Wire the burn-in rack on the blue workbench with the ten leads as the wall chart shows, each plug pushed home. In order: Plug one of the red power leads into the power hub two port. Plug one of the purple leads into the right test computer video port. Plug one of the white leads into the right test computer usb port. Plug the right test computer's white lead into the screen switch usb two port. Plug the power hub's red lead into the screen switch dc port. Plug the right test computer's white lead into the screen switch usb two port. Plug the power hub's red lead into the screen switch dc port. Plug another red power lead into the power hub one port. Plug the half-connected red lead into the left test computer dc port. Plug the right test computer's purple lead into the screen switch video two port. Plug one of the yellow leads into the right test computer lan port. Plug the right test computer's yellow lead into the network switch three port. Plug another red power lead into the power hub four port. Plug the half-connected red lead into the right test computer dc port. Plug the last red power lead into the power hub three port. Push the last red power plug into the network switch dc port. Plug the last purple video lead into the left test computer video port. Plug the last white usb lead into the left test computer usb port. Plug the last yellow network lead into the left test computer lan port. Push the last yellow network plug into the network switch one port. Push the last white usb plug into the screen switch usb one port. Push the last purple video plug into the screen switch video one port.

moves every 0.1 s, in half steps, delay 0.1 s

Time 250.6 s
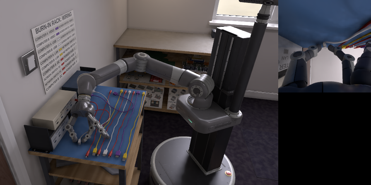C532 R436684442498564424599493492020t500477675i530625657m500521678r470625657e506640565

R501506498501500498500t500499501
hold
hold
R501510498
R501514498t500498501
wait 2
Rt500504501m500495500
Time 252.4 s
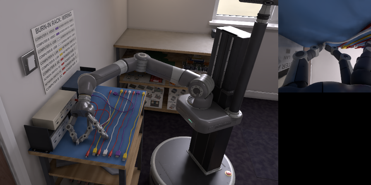C532 R435684442497564423599494492003t500483676i530621660m500510677r470620661e506641566

Ri500492506m500450462r500492506
Ri500492506r500492506
Ri500492506r500492505
Rr500492505
Ri500511490r500515488
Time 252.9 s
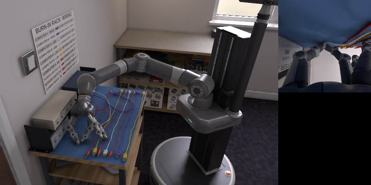C532 R435684442498564423599493492003t500484675i530617663m500510677r470608669e506641565

Ri500516485r500516488
Rt500536479r500514489
Ri500506494r500506495
Ri500498502
Ri500496504
hold
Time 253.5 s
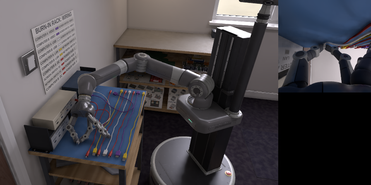C532 R435684442498564423599494492003t500484675i530630652m500510677r470626656e506641566

hold
hold
hold
R512494502506502496500e502492501
R516476508509506497500e509468505
R519454513511510497500
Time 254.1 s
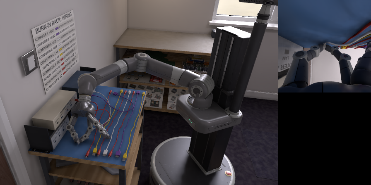C532 R436683442497566425599493490003t500485675i530627655m500510677r470626656e507638566

R518446516511510497500
R515456513509508497500
R510468508507506498500
R507482504
hold
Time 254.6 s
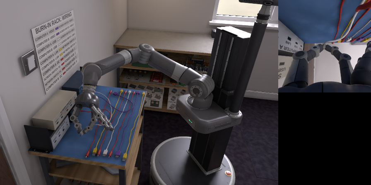C532 R440672446493572431598493482003t500485675i530627655m500510677r470626656e511625567

hold
hold
hold
R507480504504506499500
R516456509509516497500
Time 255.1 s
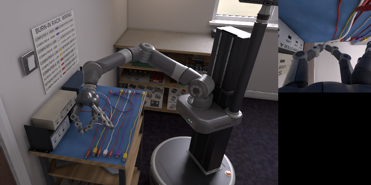C532 R441671446492573432598492480003t500485675i530627655m500510677r470626656e512623568

R525438519512526496500
R528438524514536496500
R525454532512548496500e566404503
R523472533508556494500
R518482535504558493500
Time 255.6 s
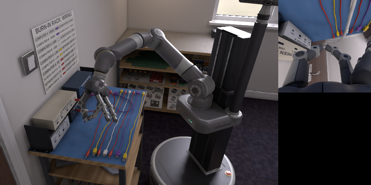C532 R447658454472580447582492444002t500485675i530627655m500510677r470626656e528599568

R520484534504558493500
R518484535505558491500
R518484535503560491500
R523480533503562491500
R532476532505564491500e571424427
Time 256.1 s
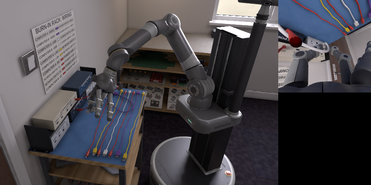C532 R451653465454584470536487407002t500485675i530627655m500510677r470626656e546578559

R525476532506566494500e566432421
R513486536503562492500e554450425
R513486532501556492500
R513484525500548494500
R508490520499536496500
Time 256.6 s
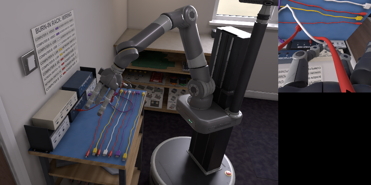C532 R455649474450586495487486402002t500485675i530627655m500510677r470626656e561565541

R506492515499524496500
R504496508
R502498501501504498500
R502500501
hold
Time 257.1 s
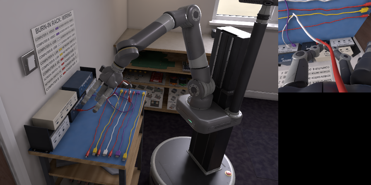C532 R456648476452587500475486404002t500485675i530627655m500510677r470626656e562564538

hold
hold
hold
hold
hold
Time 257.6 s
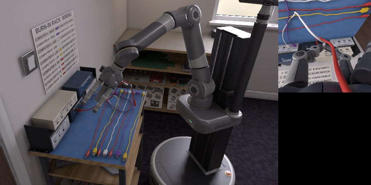C532 R456649476452587500476487404002t500485675i530627655m500510677r470626656e562564538

hold
hold
hold
hold
hold
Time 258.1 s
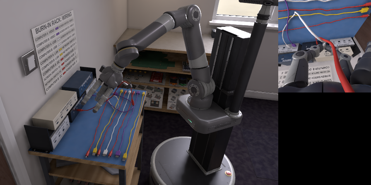C532 R456649476452587500476487404002t500485675i530627655m500510677r470626656e562564538

hold
hold
hold
hold
hold
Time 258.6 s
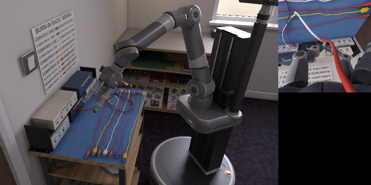C532 R456649476452587500476487404002t500485675i530627655m500510677r470626656e562564538

hold
hold
hold
hold
hold
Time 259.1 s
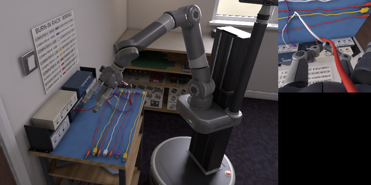C532 R456649476452587500476487404002t500485675i530627655m500510677r470626656e562564538

hold
hold
hold
hold
hold
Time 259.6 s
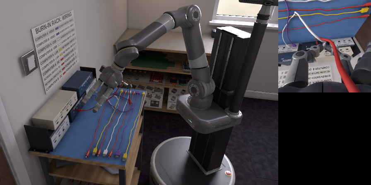C532 R456649476452587500476487404002t500485675i530627655m500510677r470626656e562564538

hold
hold
hold
hold
hold
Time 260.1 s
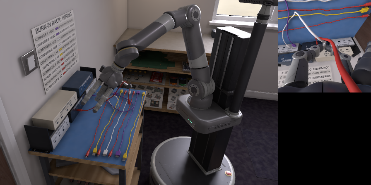C532 R456649476452587500476487404002t500485675i530627655m500510677r470626656e562564538

hold
hold
hold
hold
hold
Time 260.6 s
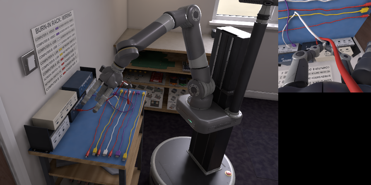C532 R456649476452587500476487404002t500485675i530627655m500510677r470626656e562564538

hold
hold
hold
hold
hold
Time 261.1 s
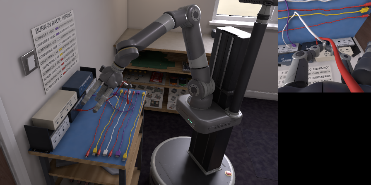C532 R456649476452587500476487404002t500485675i530627655m500510677r470626656e562564538

hold
hold
hold
hold
hold
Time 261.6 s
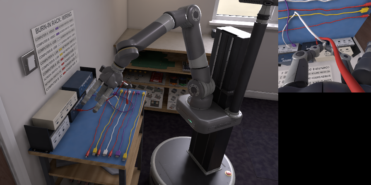C532 R456649476452587500476487404002t500485675i530627655m500510677r470626656e562564538

hold
hold
hold
hold
hold
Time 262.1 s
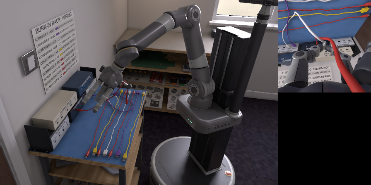C532 R456649476452587500476487404002t500485675i530627655m500510677r470626656e562564538

hold
hold
hold
hold
hold
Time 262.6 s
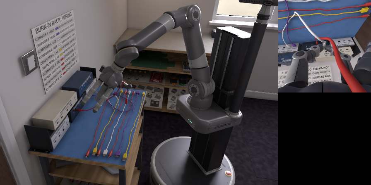C532 R456649476452587500476487404002t500485675i530627655m500510677r470626656e562564538

hold
hold
hold
hold
hold
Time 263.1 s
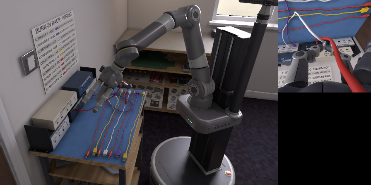C532 R456649476452587500476487404002t500485675i530627655m500510677r470626656e562564538

hold
R492496497499512502500
R485492495499526502500
R482488492499532502500
R481488494499534502500
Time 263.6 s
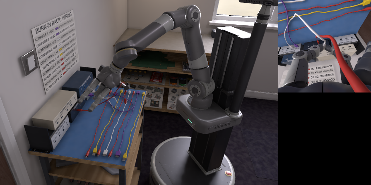C532 R453647475451587507461486409002t500485675i530627655m500510677r470626656e560564533

R481488494499534504500
R480490491499534504500
R479490493501534503500
R479490493501536503500
R479490493501534503500
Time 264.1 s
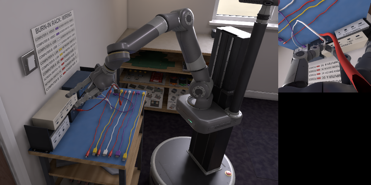C532 R447644474454586523433484428002t500485675i530627655m500510677r470626656e549567525

R478488497503534505500
R479492499504534506500
R481494500504534506500
R478496503506532506500e458526467
R477496507508532507500e457528465
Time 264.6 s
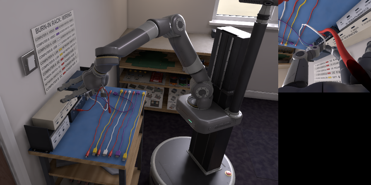C532 R442642474461583540414482452002t500485675i530627655m500510677r470626656e538573516

R479498508511532506500
R479498508511532506500
R479500508511532506500
R478500510513532506500
R479500508517530506500
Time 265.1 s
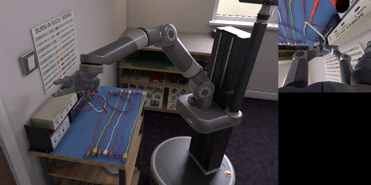C532 R436642477472576558404480480002t500485675i530627655m500510677r470626656e528582503

R481502506522528505500
R487508506526522504500
R492510506530516504500
R496512507535512503500
R496512505535510501500
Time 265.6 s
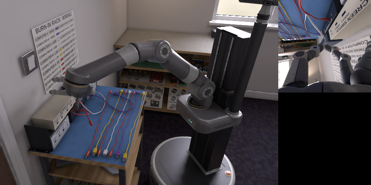C532 R433643479483555582402479494002t500485675i530627655m500510678r470626656e522595485

R496512505530508499500
R497508503523506501500
R499504504515504501500
hold
R502500501502500501500
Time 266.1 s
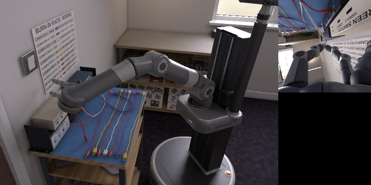C532 R432645480487543589402480496002t500485675i530627655m500510678r470626656e520603476

hold
R500500500
hold
hold
hold
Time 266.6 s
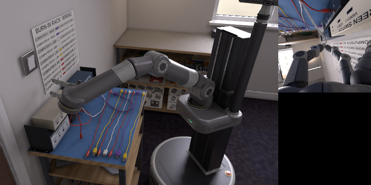C532 R432645480487542590402479495002t500485675i530627655m500510678r470626656e520602476

hold
R510498509510502501500
R520496517521504501500
R527496521527506501500
R530496529529504501500e511490493
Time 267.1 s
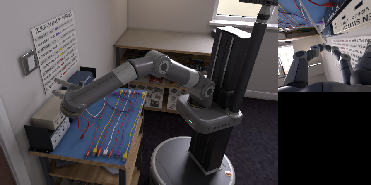C532 R436644483489530595402479495002t500485675i530627655m500510678r470626656e522602474

R535496535525502500500
R537498540519500500500
R537500540515498501500
R535502539511498499500
R531500533507498498500
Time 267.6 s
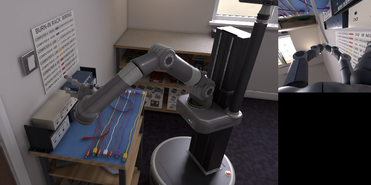C532 R447643495487512598403480490002t500485675i530627655m500510678r470626656e527593479

R523500527507498498500
R512500515
R503500503
hold
hold
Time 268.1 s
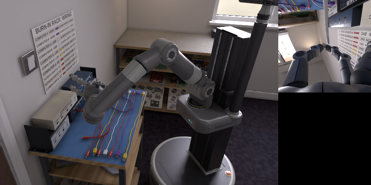C532 R449643498486510599403481488002t500485675i530627655m500510678r470626656e529590481

hold
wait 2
R506500496492486497500
R510500489482472496500e523450558
R516498484473462493500e536436582
R515500480468454487500e551430588
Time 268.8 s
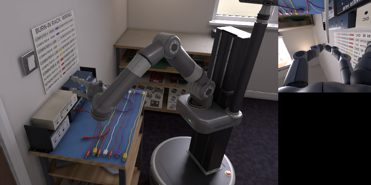C532 R451644494465525590407483469002t500485675i530627655m500510678r470626656e534581491

R518498477469450485500e565430589
R518498477468450483500
R516500478469452479500
R513500479472452478500
R513502481474454477500
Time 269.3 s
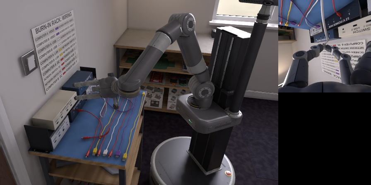C532 R454644488439551560424485437002t500485675i530627655m500510678r470626656e555564512

R513502481477454475500
R511502480479456474500
R510500482481458475500
R507500485483460475500
R504498487485462474500
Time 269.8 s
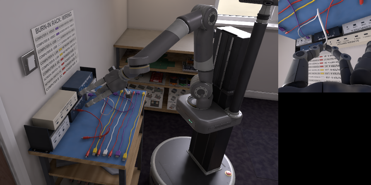C532 R458646482436573524452486413002t500485675i530627655m500510678r470626656e579558515

R503498484487462475500
R501500485489466477500
R501498490492472480500
R500498494496482486500
R499500497498492493500
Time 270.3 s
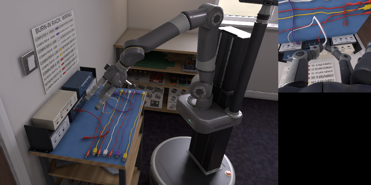C532 R459646478448585502475487404002t500485675i530627655m500510678r470626656e581558515

hold
hold
hold
hold
R496500499499502508500
R494502500501504517500
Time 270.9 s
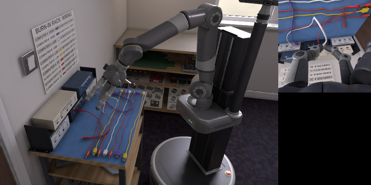C532 R459646478448585501476486404002t500485675i530627655m500510678r470626656e582558515

R494502498500502519500
R492502497500502519500
R492504499497502520500
R492504499496502520500
R489502501492504518500
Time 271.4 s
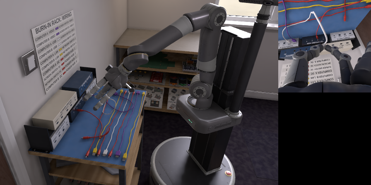C532 R456647477433575502476481405002t500485675i530627655m500510678r470626656e586558513

R487504500486504516500
R487506500478502516500
R487506502470502513500
R487506502463502511500
R486506504457500509500
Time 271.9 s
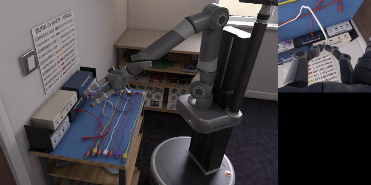C532 R452648477423564490477459412002t500485675i530627655m500510678r470626656e588558513

R488508504456496506500
R488508504458496507500
R486510504458494507500
R485508506458494507500
R487510506458492507500
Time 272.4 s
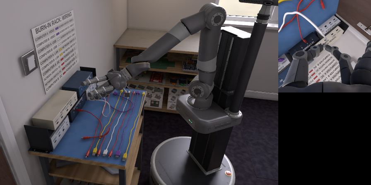C532 R448650477420547462484423438002t500485675i530627655m500510678r470626656e581558517

R489510507459492510500
R490512505461492508500e434514558
R486512504463494509500e429520567
R485512506463496509500e425526568
R487514502465496510500
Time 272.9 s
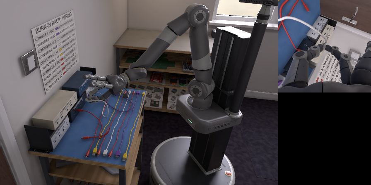C532 R445652478420523444493405470002t500485675i530627655m500510678r470626656e564562532

R488514504468498508500
R488514504472500508500
R494510500482500504500
R498504499
hold
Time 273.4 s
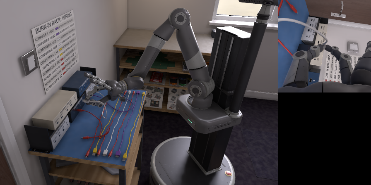C532 R443655479420508441498401490002t500485675i530627655m500510678r470626656e551569544

hold
R488512504492506504500
R477524507485512508500
R464534507483510507500
R463534504485508506500
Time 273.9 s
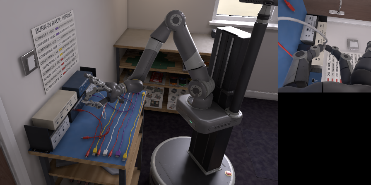C532 R439658480417501445501400497002t500485675i530627655m500510678r470626656e541577550

R466530501488504504500
R473524499491502503500
R485514499496500501500
R496504501
hold
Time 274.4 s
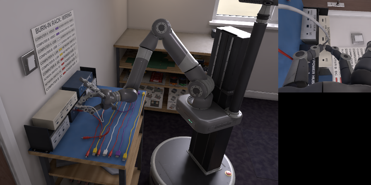C532 R432664480416494447504400505002t500485675i530627655m500510678r470626656e531586555

hold
hold
R494500500501496503500
R487500502504490506500
R484500503504488506500
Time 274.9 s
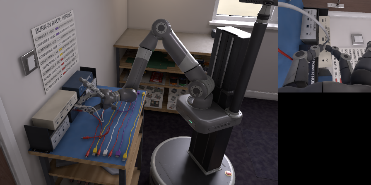C532 R430664480418493444506400504002t500485675i530627655m500510678r470626656e530587555

R484500503504490506500
R484500503503494503500
R484500503
R486500504
R486500504
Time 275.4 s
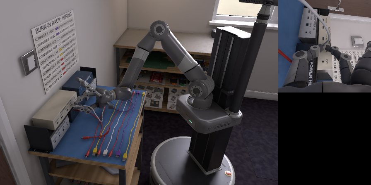C532 R426664481421493440508400502002t500485675i530627655m500510678r470626656e529589556

hold
R495498503500500500500
hold
hold
R497498501
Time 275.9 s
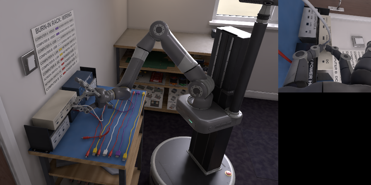C532 R426664481421493439508400502002t500485675i530627655m500510678r470626656e529589556

R500498500
hold
hold
Rt500493501i500498502m500491494r500499501
Rt500492501m500512500
Rt500492501m500514500
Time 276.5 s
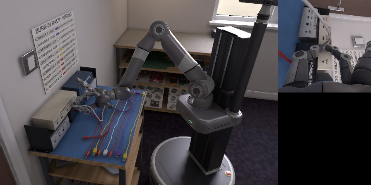C532 R426664481421493439508400502008t500480676i530625656m500510676r470625656e529589556

Rt500495501m500516502
R503502499497500501500t500498500m500504501
R508502496496500501500t500501500m500498500
R512502496494500500500t500502500m500496500
R515500494491502501500t500502500m500497500
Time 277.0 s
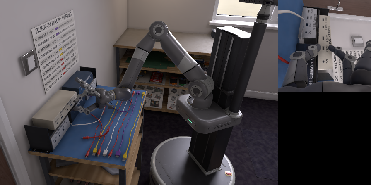C532 R427664481421490440508400505021t500477676i530625657m500521678r470625657e528590557

R513500494491502501500
R511502493491500501500
R510500495
R505500497497500501500
hold
